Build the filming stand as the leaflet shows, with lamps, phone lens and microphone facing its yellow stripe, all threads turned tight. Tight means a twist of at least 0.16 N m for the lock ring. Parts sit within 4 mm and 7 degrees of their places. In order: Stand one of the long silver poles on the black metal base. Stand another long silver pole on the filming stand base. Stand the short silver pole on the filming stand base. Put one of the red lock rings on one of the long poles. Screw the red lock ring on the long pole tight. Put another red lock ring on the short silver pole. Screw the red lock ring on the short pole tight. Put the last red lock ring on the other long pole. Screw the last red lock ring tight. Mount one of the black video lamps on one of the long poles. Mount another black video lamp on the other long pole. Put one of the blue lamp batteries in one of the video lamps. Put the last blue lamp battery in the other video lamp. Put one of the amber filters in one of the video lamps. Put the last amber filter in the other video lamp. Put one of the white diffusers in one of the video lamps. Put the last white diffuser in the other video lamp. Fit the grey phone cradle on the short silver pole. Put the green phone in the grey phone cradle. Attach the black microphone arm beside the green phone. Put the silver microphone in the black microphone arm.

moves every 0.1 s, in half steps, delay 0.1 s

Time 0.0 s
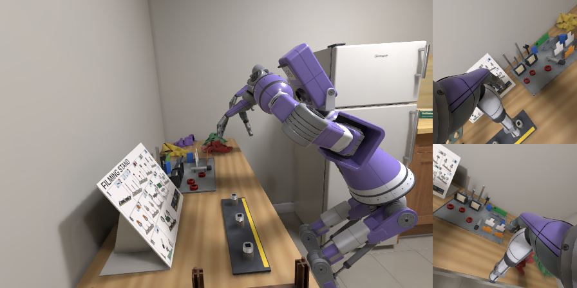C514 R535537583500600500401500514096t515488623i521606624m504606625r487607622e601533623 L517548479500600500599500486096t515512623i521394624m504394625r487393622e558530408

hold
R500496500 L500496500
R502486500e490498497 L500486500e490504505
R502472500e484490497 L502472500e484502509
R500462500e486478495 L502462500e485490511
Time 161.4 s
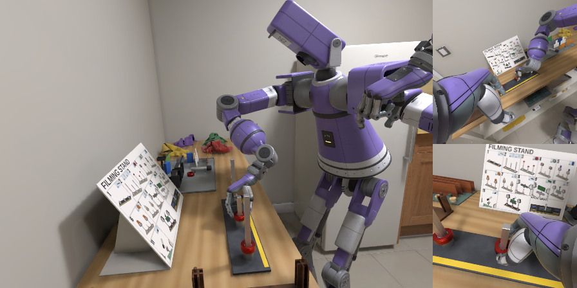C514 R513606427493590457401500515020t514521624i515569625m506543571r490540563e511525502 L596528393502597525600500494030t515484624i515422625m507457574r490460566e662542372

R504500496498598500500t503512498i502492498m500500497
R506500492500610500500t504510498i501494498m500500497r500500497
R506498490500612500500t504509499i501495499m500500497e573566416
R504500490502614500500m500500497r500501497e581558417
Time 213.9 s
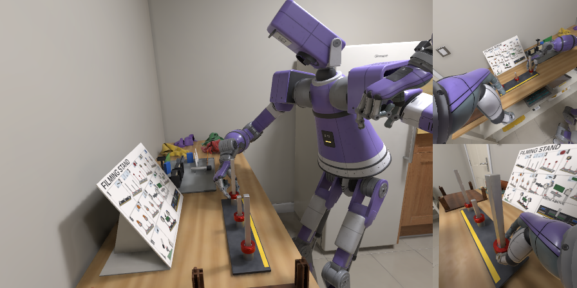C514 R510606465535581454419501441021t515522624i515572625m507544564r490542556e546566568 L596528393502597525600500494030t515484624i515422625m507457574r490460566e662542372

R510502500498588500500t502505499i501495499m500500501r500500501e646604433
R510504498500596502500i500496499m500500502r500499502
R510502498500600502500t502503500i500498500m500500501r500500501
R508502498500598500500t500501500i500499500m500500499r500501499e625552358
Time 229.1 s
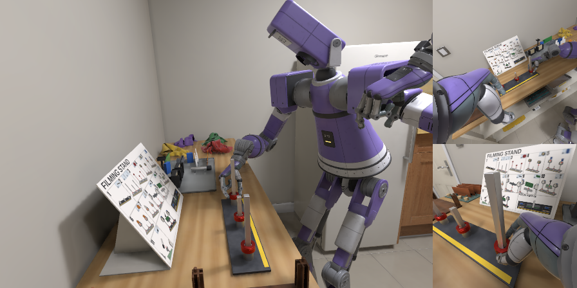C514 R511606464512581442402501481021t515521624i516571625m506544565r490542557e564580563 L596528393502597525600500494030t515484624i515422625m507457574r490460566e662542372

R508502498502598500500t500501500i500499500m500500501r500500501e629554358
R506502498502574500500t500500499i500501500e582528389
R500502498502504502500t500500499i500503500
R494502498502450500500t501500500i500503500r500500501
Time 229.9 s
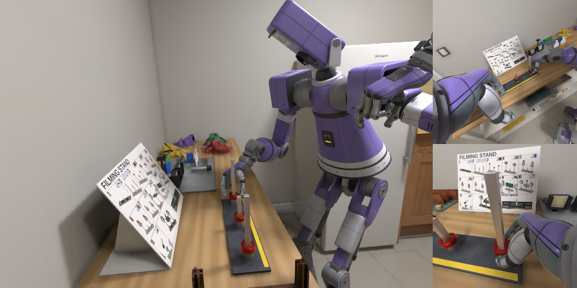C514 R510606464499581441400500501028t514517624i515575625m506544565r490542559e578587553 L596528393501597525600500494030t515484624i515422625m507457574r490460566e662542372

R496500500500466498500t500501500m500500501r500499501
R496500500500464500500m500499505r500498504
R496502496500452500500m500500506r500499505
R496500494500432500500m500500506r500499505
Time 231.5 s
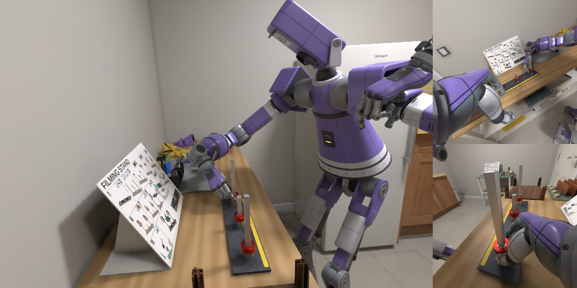C514 R510606463559581500498501400021t515521625i515572625m506543574r490541566e526564539 L596528392502597525600500494030t515484624i515422625m507457574r490460566e662542372

R504500508498580500500t502515496i502483496m500500497r500500497
R504498504498552500500t502514497m500500497r500500497e532492563
R502498502500534500500t503512498i501485497m500500497
R502498502500530500500t503512498i501487497m500500497r500500497
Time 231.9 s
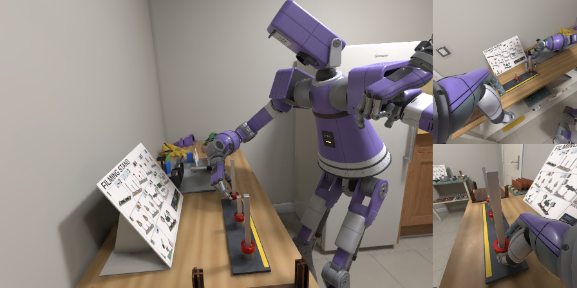C514 R510606464551581471450501413020t514523624i515571625m507544570r490541562e537565560 L596528393502597525600500494030t515484624i515422625m507457574r490460566e662542372

R504500502498530500500t503511498i501489498m500500497r500501497e529508521
R504500502498530500500t502509499i501492499m500500497e535516517
R504500502500530500500t502507499i501494499m500500497r500501497
R502500500500530500500t502504499i501495499m500501498r500501499
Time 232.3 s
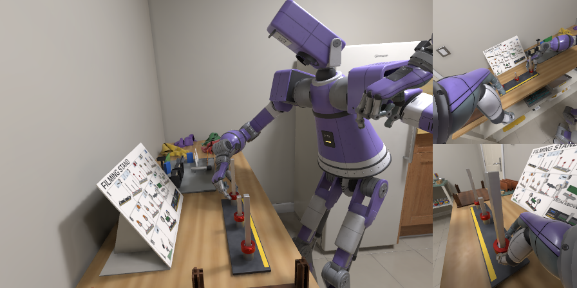C514 R510606464543581461432500426020t514522624i515571625m507544566r490542558e542565565 L596528393502597525600500494030t515484624i515422625m507457574r490460566e662542372

R506500502500544500500t502503499i500496499m500501500r500500501e544524513
R510500500500566500500t502503500i500497500m500500503r500500503e590562493
R510500500500580500500t503507499i501495499r500499503e629594460
R510502502500590500500t503511498i501491498m500500501r500500501e651602421
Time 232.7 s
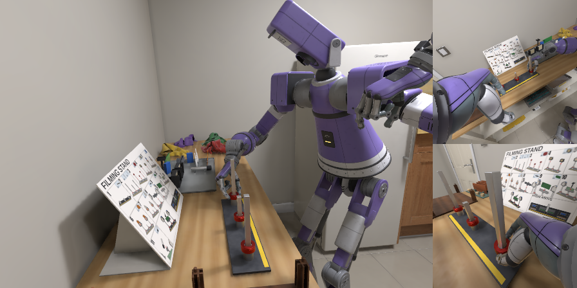C514 R511606464526581447410501456022t514521624i515571626m507544566r490542559e553572567 L596528393502597525600500494030t515484624i515422625m507457574r490460566e662542372

R508502502500600500500t502508499i501492498m500500498r500501498e660594387
R508502502502600500500t500503500i500497500m500500499r500501499e646568365
R508502500502598500500t500499500i500501500m500500501e621544356
R506500500502564502500i500502500m500500501r500499501
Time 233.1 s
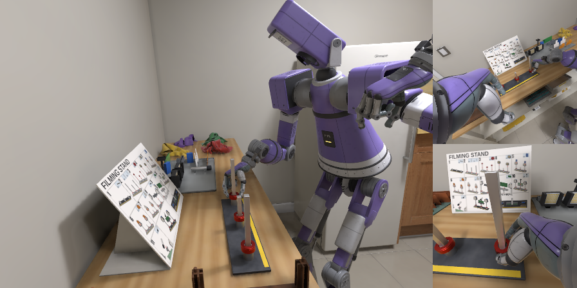C514 R511606464487581442403501523022t515520624i515570625m507544566r490542559e584590547 L596528393502597525600500494030t515484624i515422625m507457574r490460566e662542372

R502500500502516502500t500499500i500503500
R496502500502482500500t500498500i500503500
R496502502500470500500t500497500i500504500
R496500500500468500500i500503500
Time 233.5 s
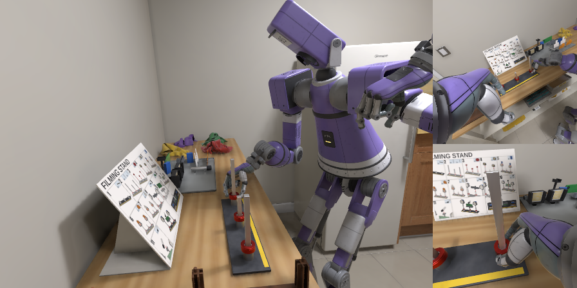C514 R511606464481581444405500532027t514517624i515574625m507544567r490541560e590592538 L596528393502597525600500494030t515484624i515422625m507457574r490460566e662542372

R498500500500470500500
R496500500500452500500t500501500i500501500m500500503r500499503
R492500498500424498500m500499505r500499505e382444610
R488498498500408498500m500500506
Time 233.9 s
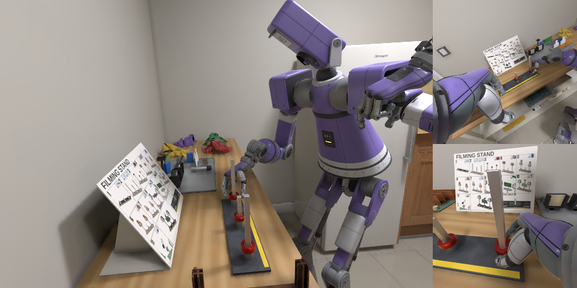C514 R511607464499581441400500501028t514517624i515576625m507544568r490541561e581589550 L596528392501597525600500494030t515484624i515422625m507457574r490460566e662542372

R490498500500408498500r500500503
R490498500500412498500r500500502
R490500498500418498500m500500501e390426508
R488500496498416500500e415458471
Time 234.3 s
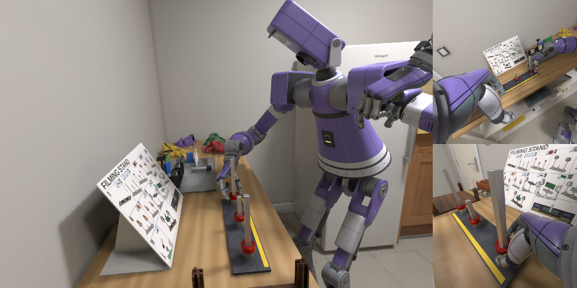C514 R510607464535582454419501441028t514517624i515577625m507544573r490540565e551571567 L596528393502597525600500494030t515484624i515422625m507457574r490460566e662542372

R490498494498412500500e428486438
R494498490498406498500
R500498486500396498500t500501500i500499500m500500501
R502496486498394498500t500505500i500495500
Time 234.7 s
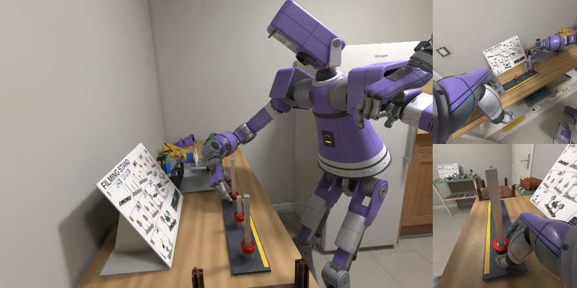C514 R510607464557581485473501404028t514518624i515577625m507544574r490540566e535566556 L596528393502597525600500494030t515484624i515422625m507457574r490460566e662542372

R502496488500404500500
R502496492500432500500t500501500i500499500
R502498496502468500500t501507499i501492499m500500499r500500499
R502500500502492500500t502516496i502484496m500500497r500500497
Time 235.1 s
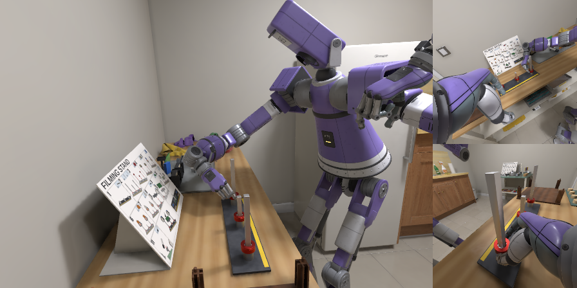C514 R510606463556581517530499405023t515521624i515574625m507544574r490540566e523562531 L596528392502597525600500494030t515484624i515422625m507457574r490460566e662542372

R500500502t502522494i503478494
Rt502519495m500500497r500500497
R500500500500504500500t503525492i504473491m500500497r500500497
R500500502500510500500t503526492i504472491m500500497
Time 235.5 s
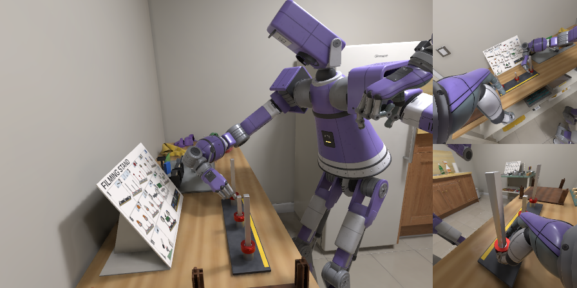C514 R510606463556581518531500405019t515524624i515572625m507544571r490540562e522562529 L596528393502597525600500494030t515484624i515422625m507457574r490460566e662542372

R498500504500524500500t503527492m500500497r500501497
R498500504502538500500t503526492m500500497r500501497
R500500506500546500500t503525493i502474492m500500497
R500500506500548500500t503523493i502476493m500500497r500501497
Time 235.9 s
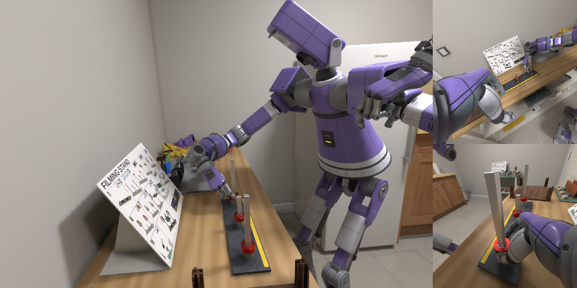C514 R510606463559581507511501401019t515524624i517571625m507544567r490541559e525563536 L596528393502597525600500494030t515484624i515422625m507457574r490460566e662542372

R500500506500546500500t503522494i502477494m500500497
R500502506500548500500t503520495i503479495r500501498e530502567
R500500504498540500500t502518495i502481495m500501498r500501499
R500500502498526500500t502517496i502483496
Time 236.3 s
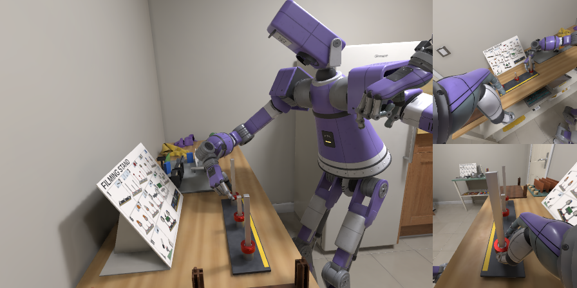C514 R510606464557581487477501403019t515524624i516571625m507544564r490543556e531565550 L596528393501597525600500494030t515484624i515422625m507457574r490460566e662542372

R500500502500518500500t502515496i501484496
R500500500500516500500t502514497i501485496
R500502502500516500500
R500502502500516500500t503516496i501485496
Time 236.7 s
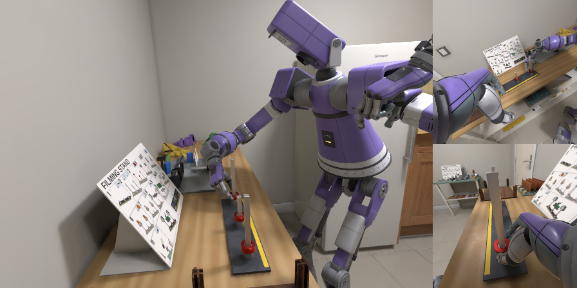C514 R510606464555581479464500407020t514523624i516571625m507545563r490543556e534565556 L596528393502597525600500494030t515484624i515422625m507457574r490460566e662542372

R500502502500526500500t503518496i502483496
R500502504500538500500t503519495
R502502504500536500500t503520495i502482495
R502500502500526500500t504520495
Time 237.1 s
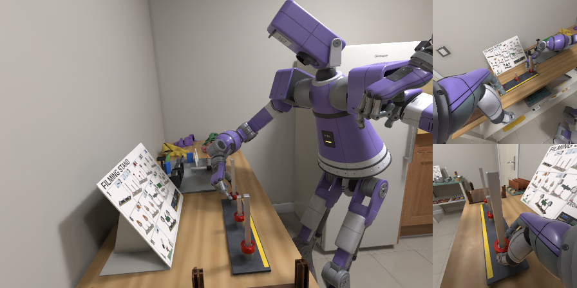C514 R510606464550581468445501416020t514523624i516571625m507545563r490543556e538565561 L596528393502597525600500494030t515484624i515422625m507457574r490460566e662542372

R500502502500520500500
R500502502500518500500i501481495
R500502502500518500500t506519496
R500502500500518500500
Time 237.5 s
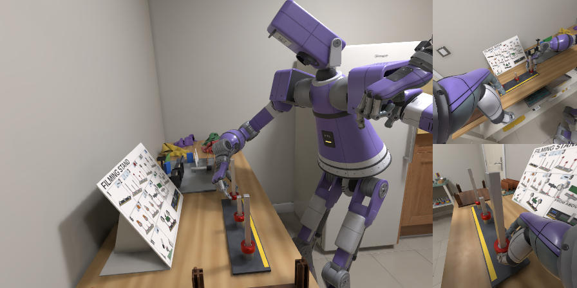C514 R510606464545581462435501424020t513523624i516571625m507545563r490543556e541564565 L596528393502597525600500494030t515484624i515422625m507457574r490460566e662542372

R500500500500496500500
hold
hold
hold
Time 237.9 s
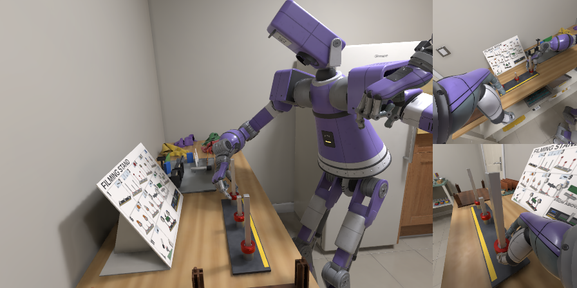C514 R510606464545581462435501424020t514523624i516571626m507545563r490543556e541564566 L596528393502597525600500494030t515484624i515422625m507457574r490460566e662542372

hold
R500502500500516500500t506517496i501483495
R502502500500530502500t506515497i501485496
R502502500498522502500t507515497i501487497
R500502500498510500500t507515497
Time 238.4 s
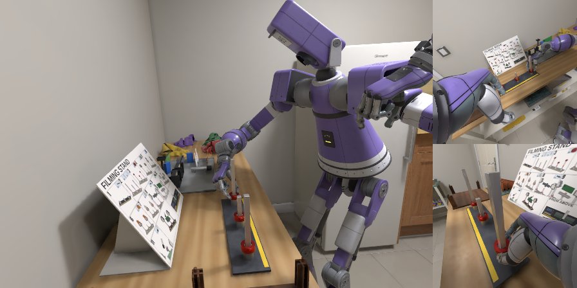C514 R510606464541581458428501431020t513523624i516571625m507545563r490543556e543565567 L596528393502597525600500494030t515484624i515422625m507457574r490460566e662542372

R498500500500504500500
Ri500486497
hold
hold
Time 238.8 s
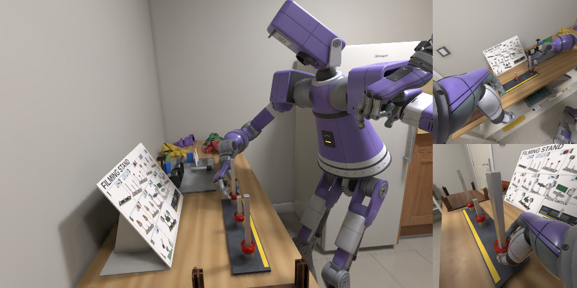C514 R510606464539581456425500434020t513523624i516571626m507545563r490543556e544565568 L596528393502597525600500494030t515484624i515422625m507457574r490460566e662542372

R500502500500512500500
R502500500500520500500t507514497i502488497
Rt506513498i502490498
Rt505511498i501492498
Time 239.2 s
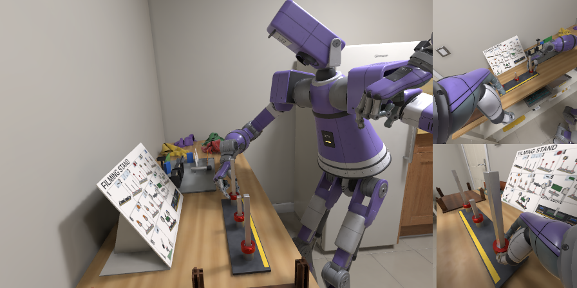C514 R510606465536581454421500439020t515523624i514570625m507545563r490543556e546566569 L596528393502597525600500494030t515484624i515422625m507457574r490460566e662542372

R502500494498502500500
hold
Rt506512498i501492498
R500500498500500500500t506514497i502490498
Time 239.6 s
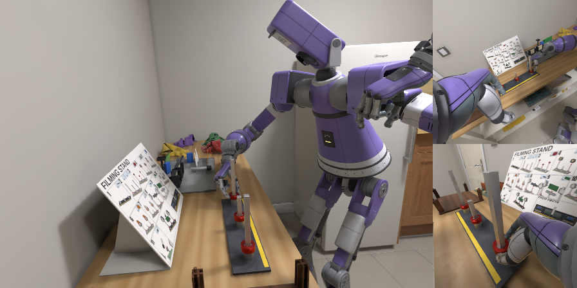C514 R510606465534581453420500441020t515522624i514570625m507545563r490543556e547566569 L596528393502597525600500494030t515484624i515422625m507457574r490460566e662542372

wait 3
Rt504511498i501492498
Rt501505499i500497499
Rt500499500i500501500
Rt500499500i500501500
R502500498t501498500i500502500
Rt501498500i500502500
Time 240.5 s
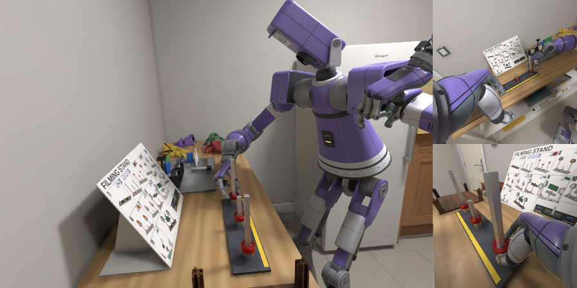C514 R510606465535581453420500440023t515520624i515571625m507545563r490543556e546566569 L596528393502597525600500494030t515484624i515422625m507457574r490460566e662542372

Rt501496500i500505500m500500501
Rt500496500i500505500m500499505r500498505
Rm500499506r500497506
Rt500499500i500502500m500500506r500498508
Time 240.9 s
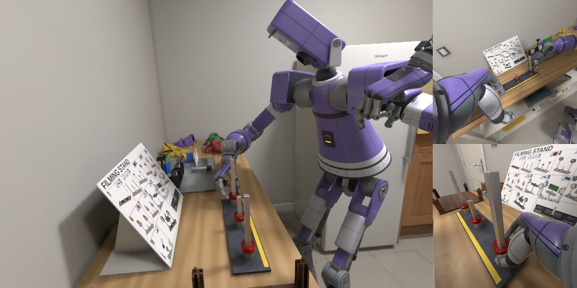C514 R510606465534581453420500441028t515517624i515576625m507544564r490543557e547566569 L596528393502597525600500494030t515484624i515422625m507457574r490460566e662542372

Rm500500506
Rm500500505r500500504
hold
hold
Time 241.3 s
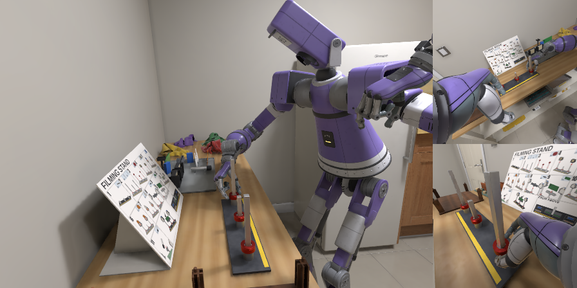C514 R510606465534581453420500441030t515515624i515577625m507544572r490540565e547566569 L596528393502597525600500494030t515484624i515422625m507457574r490460566e662542372

Rm500500501 E505498
E526489
E555476
E579465
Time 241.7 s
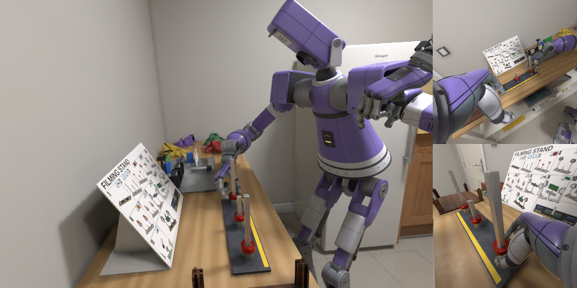C514 R510606465534581453420500441030t515516624i515577625m507544574r490540566e547566569 L596528393502597525600500494030t515484624i515422625m507457574r490460566e662542372

E585462
E569470
hold
hold
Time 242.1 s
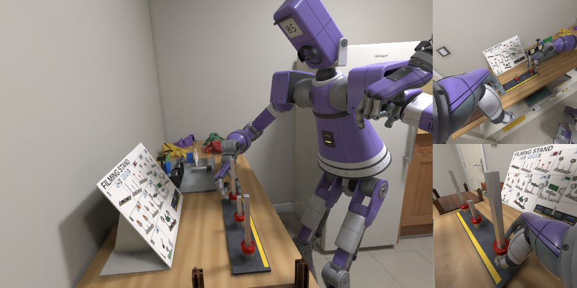C514 R510606465534581453420500441030t515516624i515577625m507544574r490540566e547566569 L596528393502597525600500494030t515484624i515422625m507457574r490460566e662542372

hold
hold
hold
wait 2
R496488505
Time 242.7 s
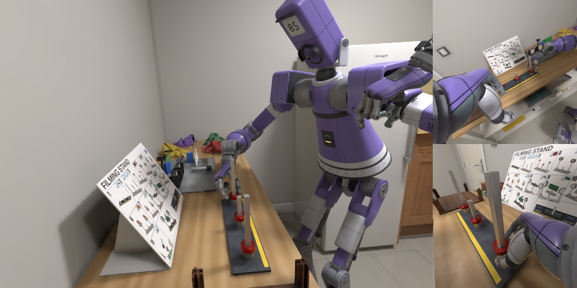C514 R510606465534581453420500441030t515516624i515577625m507544574r490540566e547566569 L596528393502597525600500494030t515484624i515422625m507457574r490460566e662542372

R490474513
R484458524
R477450532
R465450538502504501500
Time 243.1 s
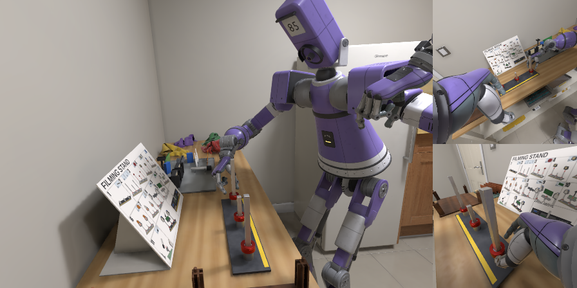C514 R507600468534581453419500441030t515516624i515577625m507544574r490540566e545563572 L596528393502597525600500494030t515484624i515422625m507457574r490460566e662542372

R452458543503510499500t500503500i500498500
R429472553504518500500t500505500i500496500
R408484562507526503500i500496500
R400490567509530504500t500504500i500496500
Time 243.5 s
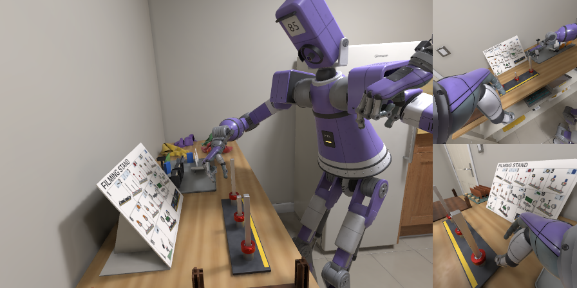C514 R495592478529583452414501449026t515519624i515575625m507544574r490540566e543554577 L596528393502597525600500494030t515484624i515422625m507457574r490460566e662542372

R399490569509530504500i500498500
R399490569509530504500t500511498i501489498m500500498r500500499
R398490567509530504500t499500500i500500501m499500500r500500501
R398492567510530502500t500510498i501491498m500500499r500500499
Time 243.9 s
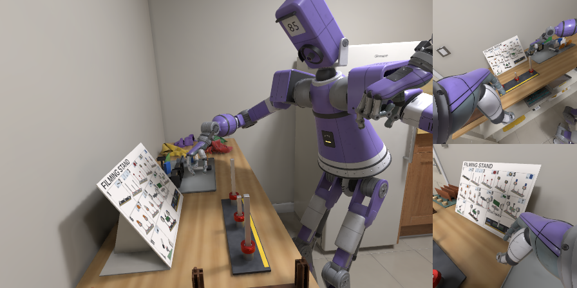C514 R473590493517586452405501469015t515526624i516567624m507544573r490540565e541549578 L596528393502597525600500494030t515484624i515422625m507457574r490460566e662542372

R400492567509530504500t500496501i500504501m500500501r500500501
R402492566509530504500t500497501m500500501
R409496560509528504500i499505501
R436512541507520503500
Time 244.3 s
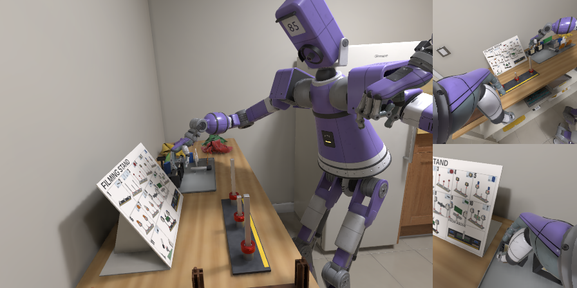C514 R451588508506589455401501490018t515524624i516570625m506544574r490540566e536549574 L596528393502597525600500494030t515484624i515422625m507457574r490460566e662542372

R466528521506512502500
R488524508
hold
R500502500
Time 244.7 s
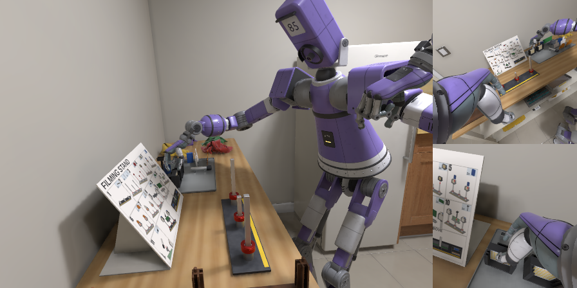C514 R444592512502591458400501498019t515523625i515571625m506544574r490540566e534551570 L596528393502597525600500494030t515484624i515422625m507457574r490460566e662542372

hold
R501504498
R500514500
R500528500
R500534500
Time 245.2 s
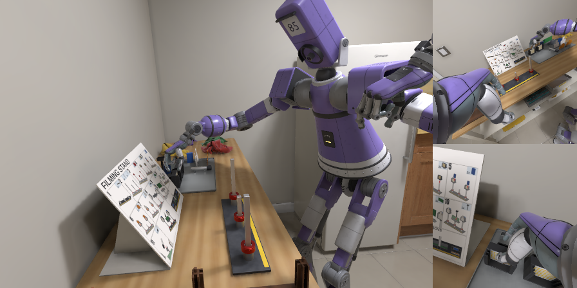C514 R444593512501591458400500498020t515523625i515571625m506544574r490540566e534551570 L596528393502597525600500494030t515484624i515422625m507457574r490460566e662542372

R501532498
R500520500
hold
hold
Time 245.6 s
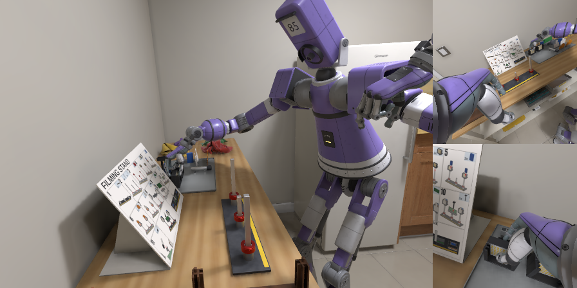C514 R444600512501591458400500498020t515523625i515571625m506544574r490540566e534554569 L596528393502597525600500494030t515484624i515422625m507457574r490460566e662542372

Rt500504500i500498500
Rt500506500i500496500
Rt500506500i500496500
Rt500506500i500496500
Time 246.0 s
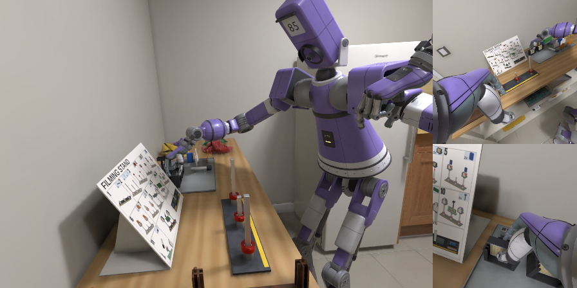C514 R444600512501591458400500498014t515527625i515568625m506544574r490540566e534554569 L596528393502597525600500494030t515484624i515422625m507457574r490460566e662542372

Rt500505500i500496500
Rt500505500i500496500
Rt500505500i500495500
Rt500502499i500499499
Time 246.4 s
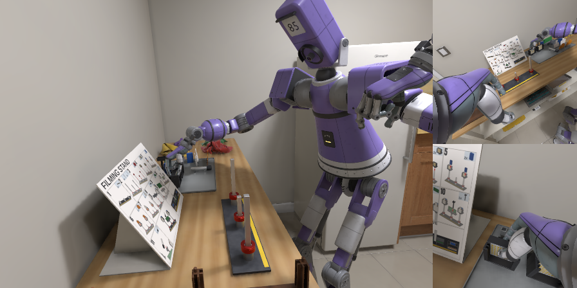C514 R444600512501591458400500498007t515532625i515564626m506544574r490540566e534554569 L596528393502597525600500494030t515484624i515422625m507457574r490460566e662542372

Rt501507498i501493498m500500499r500500499
Rt501513495i502488496m500500497r500500497
Rt501516494i502485495
R500494500t501515495m500500497r500500497
R500486500i502485495m500500497r500500497
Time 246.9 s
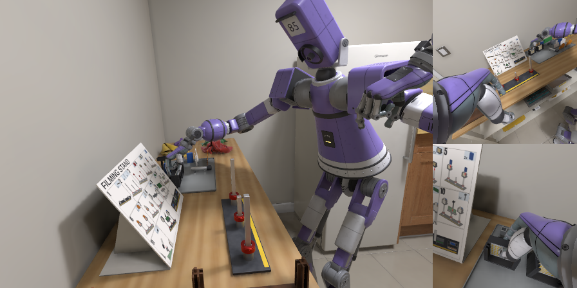C514 R444600512501591458400500498005t515534624i515563625m506544572r490540563e534554569 L596528393502597525600500494030t515484624i515422625m507457574r490460566e662542372

R500474500m500500497
R500468500m500500497r500500497
R500476500
Rm500500497r500501497
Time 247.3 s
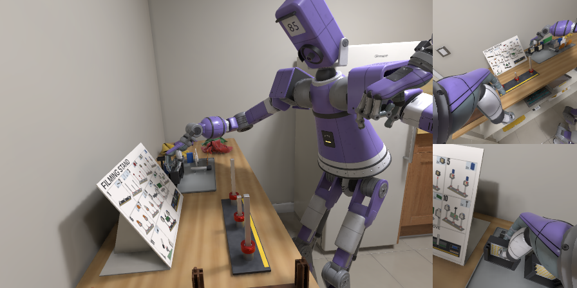C514 R444594512501591458400500498005t515534624i515563625m506544568r490540560e534552570 L596528393502597525600500494030t515484624i515422625m507457574r490460566e662542372

hold
hold
R500472500m500500497r500501498
R500442500
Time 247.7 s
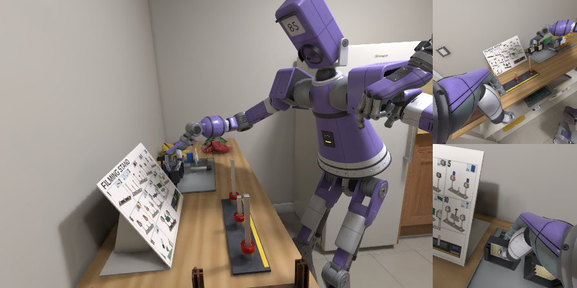C514 R444594512501591458400500498005t515534624i515563625m506544566r490541558e534552570 L596528393502597525600500494030t515484624i515422625m507457574r490460566e662542372

R501414498
R506402491e487460512
R513406477
R525424460
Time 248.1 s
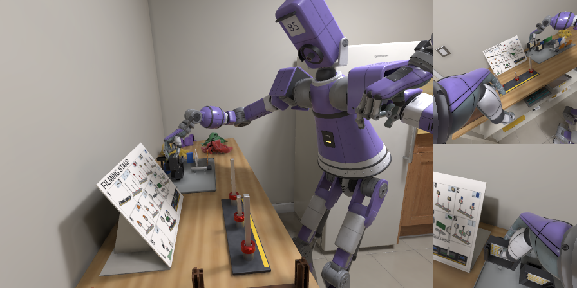C514 R445576511501591458400500498005t515534624i515563625m507544563r490542556e532546572 L596528393502597525600500494030t515484624i515422625m507457574r490460566e662542372

R537442435
R548460418
R555472406
R558476398
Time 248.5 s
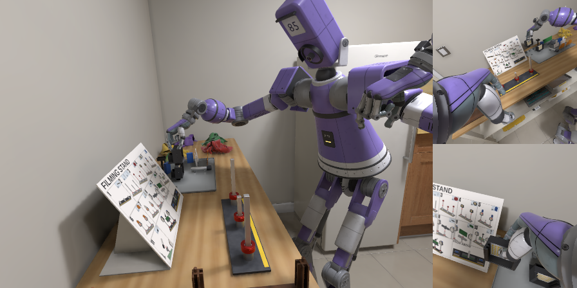C514 R453565497501591458400500498005t515534624i515563625m507544563r490542556e529544570 L596528393502597525600500494030t515484624i515422625m507457574r490460566e662542372

R558480398
R560482399500498500500
R560482399
R558482398
